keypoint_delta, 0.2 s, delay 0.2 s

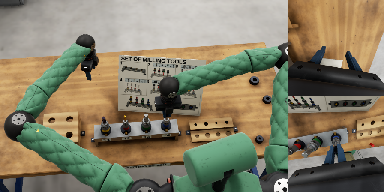R 101 1438 902, 0 100 0, 99 0 13, 11. L -269 1474 1177, 0 100 0, 18 0 98, 65. Base. Camera 2426, 0 82 57, 100 0 0

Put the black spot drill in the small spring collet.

R501510500510500502488500500 L500500500 B500500500
